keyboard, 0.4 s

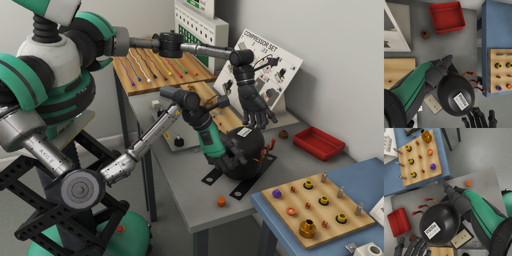R 125 560 756, 67 52 53, 1 71 -70, 0, tips 65 96 80, 23 81 105, 5 84 111, -13 78 106, -31 68 91. L 187 552 852, -21 56 -80, -58 -73 -36, 0, tips 64 -96 80, 23 -80 105, 4 -84 111, -14 -78 106, -31 -69 91. Base. Camera 1485, 0 55 84, 100 1 0

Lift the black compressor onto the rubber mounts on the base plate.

R> d3 f29 w1 q1 middle 0 -1 -1 L> a2 f29 q2 middle 0 2 -1
